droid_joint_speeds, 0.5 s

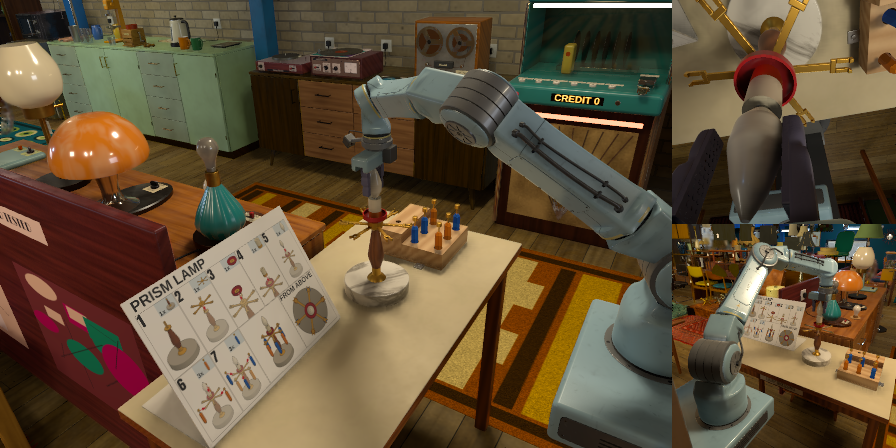R joints -19 52 -54 72 13 91 120, 664 -80 287, -1 0 -100, -1 -100 0, 45. Torso joints 525. Camera 113 850 760, 52 -71 -47, -82 -56 -6

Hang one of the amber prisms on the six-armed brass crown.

[0.03, -0.07, -0.01, -0.10, -0.12, 0.15, -0.03, 0.38, 0.000]
